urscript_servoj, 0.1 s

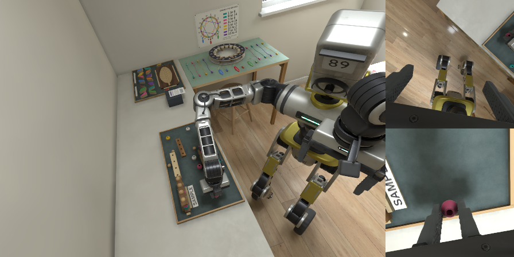R joints 97 33 -113 91 -84 71 -8, 482 -157 64, 1 0 -100, -89 45 -1, 24. L joints 157 20 -126 77 -31 103 -137, 382 130 466, 0 0 -100, 0 -100 0, 110. Torso joints 383. Base. Camera 719 132 891, -38 -58 -72, -73 66 -15
servoj([1.6998, 0.5826, -1.9644, 1.5838, -1.4686, 1.2441, -0.1401]) # right
rq_move(198) # right
servoj([2.7439, 0.3555, -2.2013, 1.3471, -0.5405, 1.7933, -2.3959]) # left
rq_move(0) # left
set_torso([0.383])
set_base([0.000, 0.000, 0.0000])

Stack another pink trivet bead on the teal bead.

servoj([1.8070, 0.7097, -1.9581, 1.7102, -1.4235, 1.3186, -0.1571]) # right
rq_move(216) # right
servoj([2.7439, 0.3539, -2.2009, 1.3438, -0.5401, 1.7955, -2.3967]) # left
set_base([0.000, 0.000, -0.0002])
